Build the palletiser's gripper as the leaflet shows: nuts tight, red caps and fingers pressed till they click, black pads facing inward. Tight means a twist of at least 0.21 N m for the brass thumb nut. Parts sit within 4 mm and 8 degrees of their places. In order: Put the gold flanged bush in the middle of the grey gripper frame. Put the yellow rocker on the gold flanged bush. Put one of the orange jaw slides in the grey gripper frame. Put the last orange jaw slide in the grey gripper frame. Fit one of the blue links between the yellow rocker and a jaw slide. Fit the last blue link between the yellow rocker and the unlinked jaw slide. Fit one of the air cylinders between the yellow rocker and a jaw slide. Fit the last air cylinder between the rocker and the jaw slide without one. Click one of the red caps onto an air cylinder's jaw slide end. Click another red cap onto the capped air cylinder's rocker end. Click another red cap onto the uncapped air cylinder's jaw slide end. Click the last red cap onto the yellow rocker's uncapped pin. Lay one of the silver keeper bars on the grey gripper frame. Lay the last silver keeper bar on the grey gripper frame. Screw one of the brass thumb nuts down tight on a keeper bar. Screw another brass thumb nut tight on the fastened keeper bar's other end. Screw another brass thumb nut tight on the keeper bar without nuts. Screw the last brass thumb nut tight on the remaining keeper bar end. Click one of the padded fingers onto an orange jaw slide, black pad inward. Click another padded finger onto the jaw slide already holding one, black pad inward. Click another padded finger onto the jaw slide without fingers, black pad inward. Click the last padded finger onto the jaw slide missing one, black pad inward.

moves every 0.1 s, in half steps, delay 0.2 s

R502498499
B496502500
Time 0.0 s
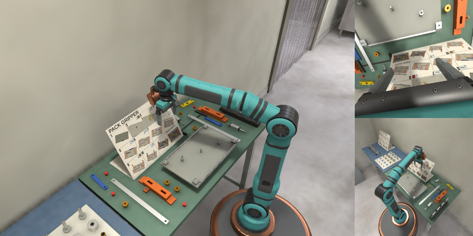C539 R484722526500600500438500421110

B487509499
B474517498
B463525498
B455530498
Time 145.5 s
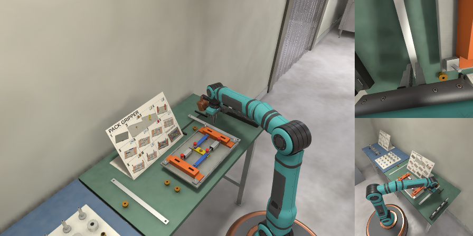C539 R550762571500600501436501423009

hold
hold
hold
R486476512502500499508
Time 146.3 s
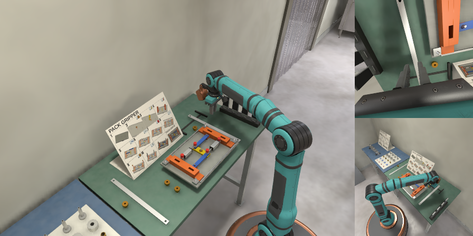C539 R547746573501600502436502423034

R452550545
R475540520
R491522505
hold
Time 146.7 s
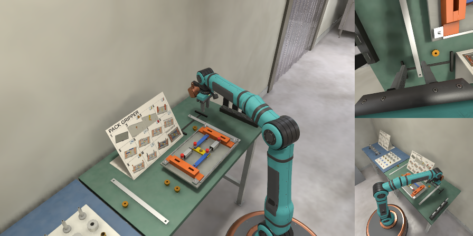C539 R537752583503600504437505423038

hold
hold
R514486486
R530478473497500503500
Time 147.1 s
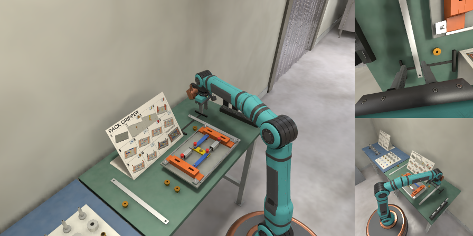C539 R536754583503600504437505423038

R553496457495500504500
R565530447495500504500
R564568445495500504500
R554586453
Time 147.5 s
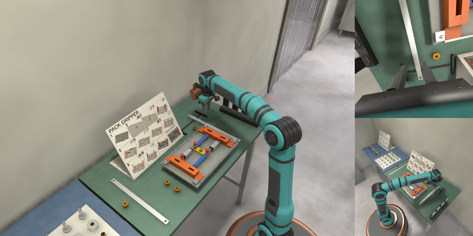C539 R543754578501600502437503423038

R537586467497500503500
R520574481
R508548491
R502524496
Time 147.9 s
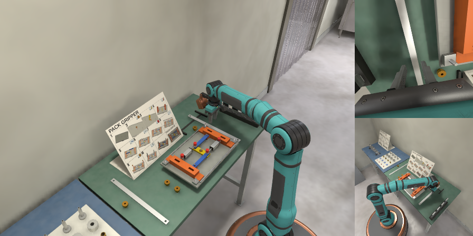C539 R550768572500600500437500423038

hold
hold
hold
R502516496506500495500
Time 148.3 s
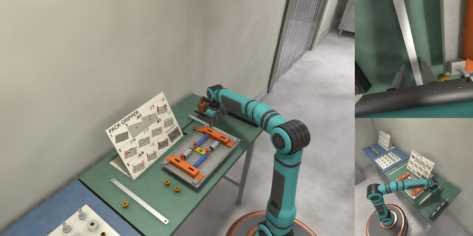C539 R551772571500600500437500423038

R502532496512500493500
R502540496
R500534497
R500520497
R500510497502500499493
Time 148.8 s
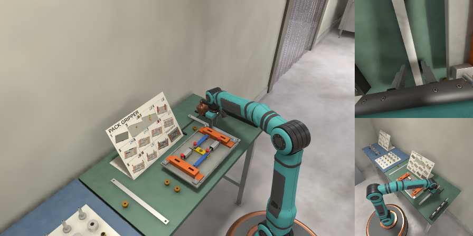C539 R551777571503600505437506423038

hold
hold
hold
R500496497500500500478
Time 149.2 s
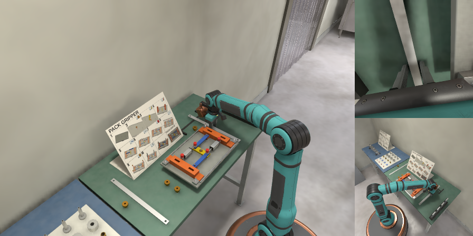C539 R551779571504600506437507423031

hold
hold
hold
R499492498
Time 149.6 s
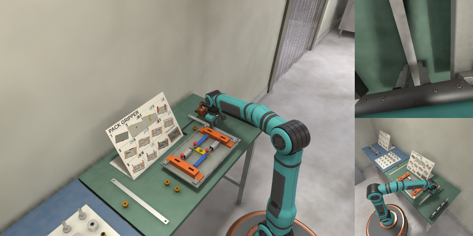C539 R551779571504600506437507423022

R499466498
R499432498
R500396497
R501372494
R498364494500502500500
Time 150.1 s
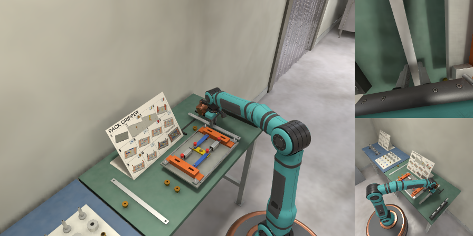C539 R551771571504600506437507423022

R490370485500508500500
R464410457498534501500
R440450423498562501500
R420482399497586503500
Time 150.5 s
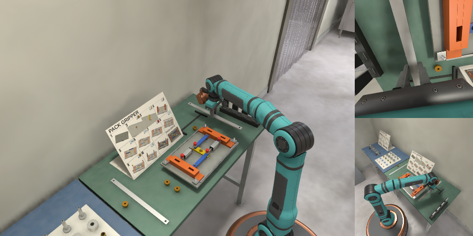C539 R549750569504600505432506427022

R413492390497594503500
R411496388497598505500
R411498389498598504500
R411498390499598504500
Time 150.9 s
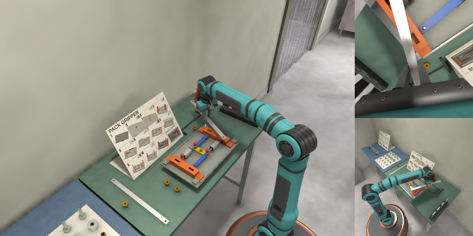C539 R535748552504600502405504470022

R410500389499598506500
R409506389500598506500
R413514393501594506500
R427524413501580504500
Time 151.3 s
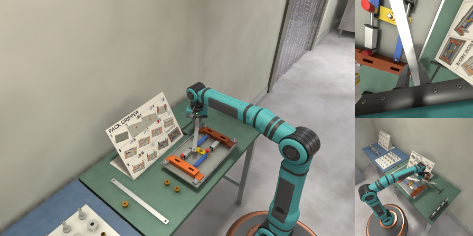C539 R520748534502600500404502527021

R447534434499560503500
R470528462499534503500
R487518482
hold
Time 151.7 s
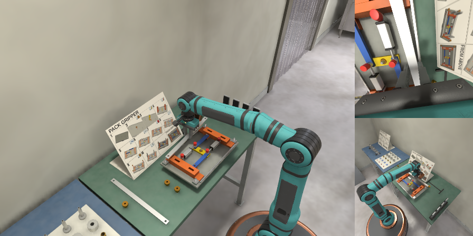C539 R509753522501600500422500562021

hold
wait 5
R503498500
hold
hold
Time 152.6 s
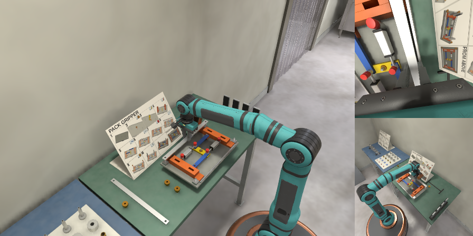C539 R509755521500600500423500563021

hold
R502500499498502501500
R499502498
R499508498
R502512499
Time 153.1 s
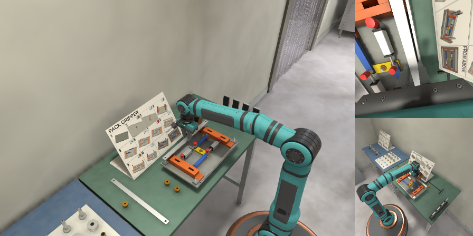C539 R509755521500600500423500564021

R502516499
R502520499
R502522499
R502522499
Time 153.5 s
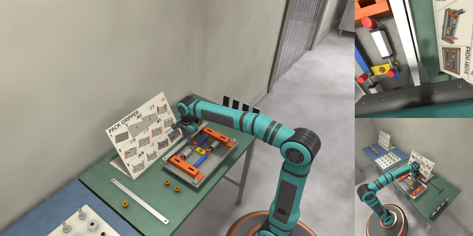C539 R509758521499600499423500564021

R502514499
hold
hold
hold
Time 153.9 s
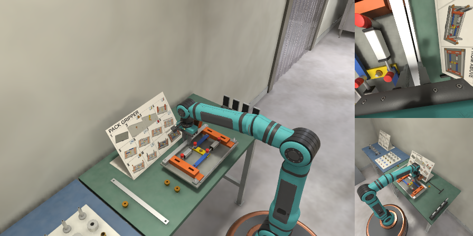C539 R509761521500600499423500564021

R502498499498500501515
hold
hold
R502498499500500500500
R499482496500496500500
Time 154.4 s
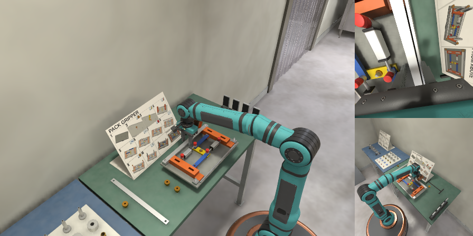C539 R509761521499600499423500564036

R494456492500490500500
R475434476500478500500
R449428451500460500500
R421440427502444499500
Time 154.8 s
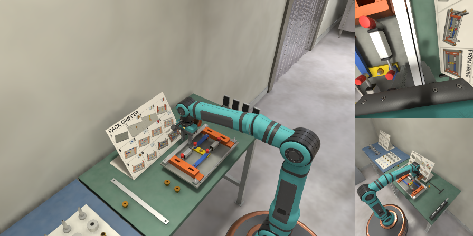C539 R508756520499600499420500560036

R403458411500436500500
R396476404500434500500
R394488402498434501500
R394494401501436502500
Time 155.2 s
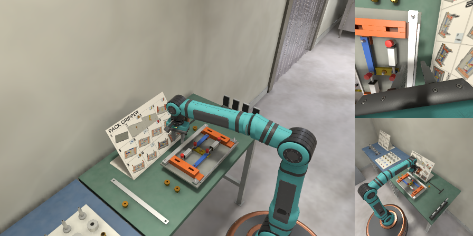C539 R493748507500600499405501530036

R393498400500436502500
R392500401498436502500
R392500400498436500500
R391500402498436500500
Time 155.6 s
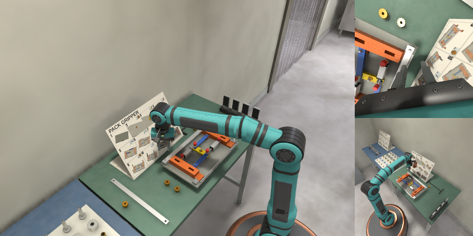C539 R475747491501600500400501493036

R393498401500436502500
R394498401499438502500
R393498403499438502500
R392500402497438501500
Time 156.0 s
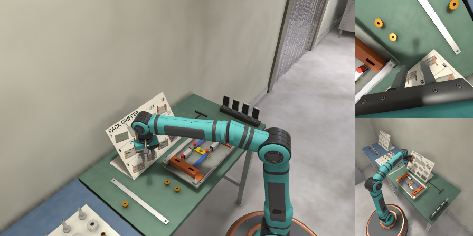C539 R457747474501600501410501457036

R391500402497438501500
R408512416499448502500
R435536440499466502500
R465546467499482501500
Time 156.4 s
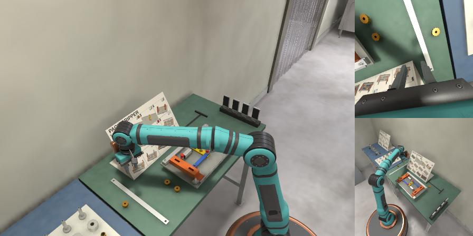C539 R438748458501600501430501428036

R487538488
hold
R502506499
hold
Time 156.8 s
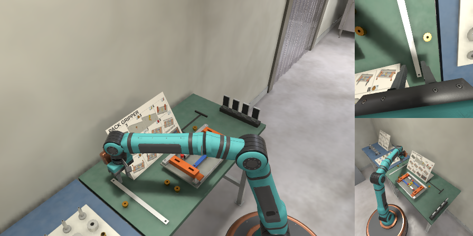C539 R434754454501600500436501423036

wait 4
R503496500
R504496502
hold
hold
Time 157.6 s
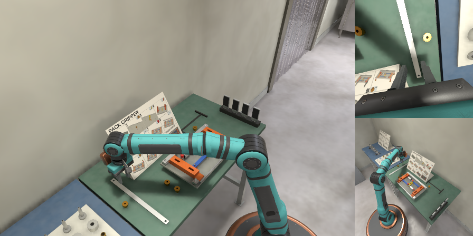C539 R434755454501600500436500423036

hold
R517484489
R532476476
R554494458
R567528447
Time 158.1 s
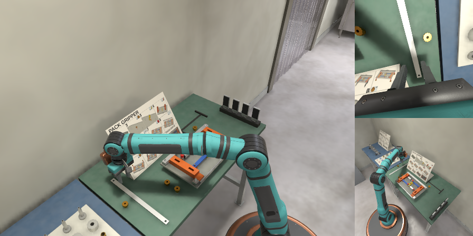C539 R435754453501600500436500423036

R567566447
R558584454
R540586470
R523572484
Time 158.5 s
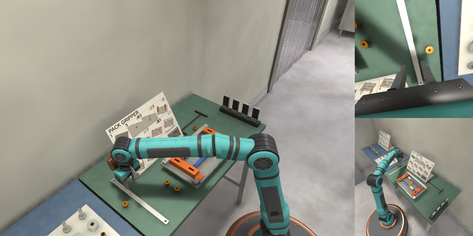C539 R445759445500600500436500423036

R512548495
hold
R503506500
hold
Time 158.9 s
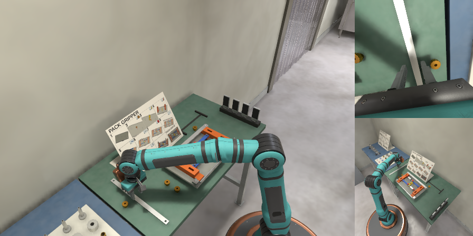C539 R448771442501600500436500423036

hold
hold
R503516500
R503534500
R503542500
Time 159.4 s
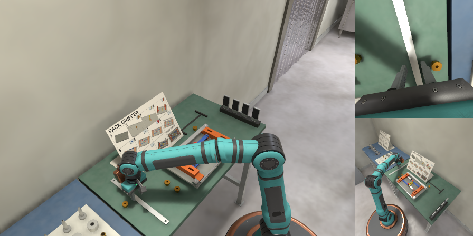C539 R448772442500600500436500423036

R503536500
R503520500
R503508500501500502495
hold
